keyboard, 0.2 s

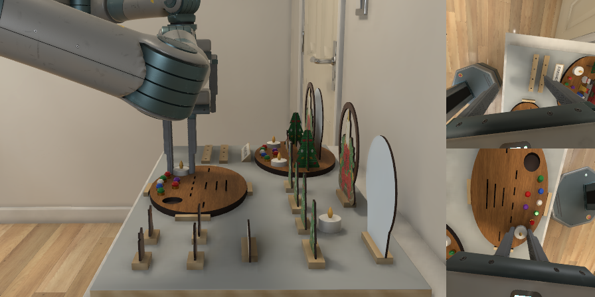R -94 302 1040, 0 100 0, -100 0 2, 34. L -97 207 1227, 0 100 0, 97 0 24, 128. Camera 343, 0 24 97, 100 2 0

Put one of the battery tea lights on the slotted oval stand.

R> z15
